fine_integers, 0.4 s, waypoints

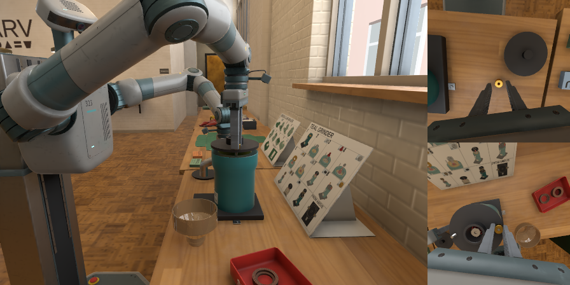R 571 -58 253, 0 0 -100, -31 -95 0, 22. L 546 255 40, 0 0 -100, -22 98 0, 40. Base. Camera 508 -823 449, -1 97 -24, 100 0 -2
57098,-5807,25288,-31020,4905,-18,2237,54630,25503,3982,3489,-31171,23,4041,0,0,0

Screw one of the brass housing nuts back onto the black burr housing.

57123,-5776,25299,-30163,8784,-8,3537,54661,25374,1532,3491,-31190,34,4041,-9,29,-2
